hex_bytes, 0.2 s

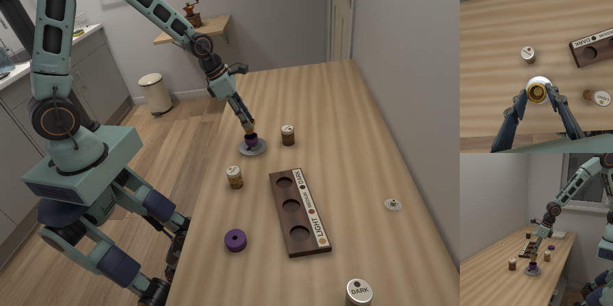R -44 499 807, 33 95 1, 0 1 -100, 47. Base. Camera 630, -12 61 78, 98 20 0

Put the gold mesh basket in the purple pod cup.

7C180D8B9800800800B23800800800
